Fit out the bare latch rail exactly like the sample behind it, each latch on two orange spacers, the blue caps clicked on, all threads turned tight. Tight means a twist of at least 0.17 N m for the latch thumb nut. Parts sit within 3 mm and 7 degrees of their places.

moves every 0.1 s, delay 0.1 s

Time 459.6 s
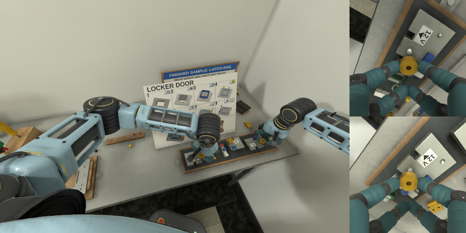C550 R601634325509599515415500553018t519484630i519519631m481507631r481495631e618562246 L530634308513598512432500573019t519519631i519484631m481494630r481506630e447575309

hold
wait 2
L498499498
L496500496
L495500495
L494501494
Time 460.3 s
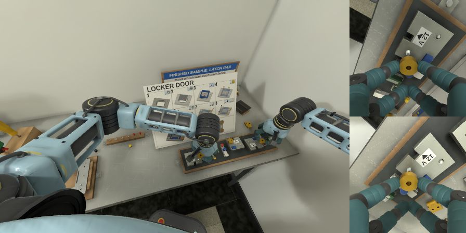C550 R601634326509599515415500553018t519484630i519519631m481507631r481495631e617562246 L530634308513598512432500574019t519518631i519483631m481494630r481506630e446575309

L494502495
L496504496
L497505498
L499506499
L499505499
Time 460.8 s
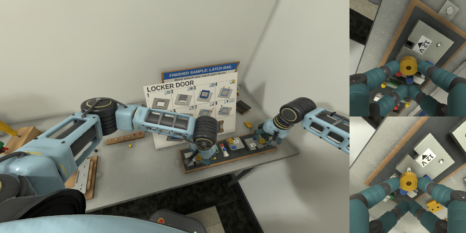C550 R601634326509598515415500553018t519484630i519519631m481507631r481495631e618562246 L528635306513598512432500574019t519518631i519483631m481494630r481506630e445576309

L499503499
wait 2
R498500498
R497500496
R495500494
R495501494
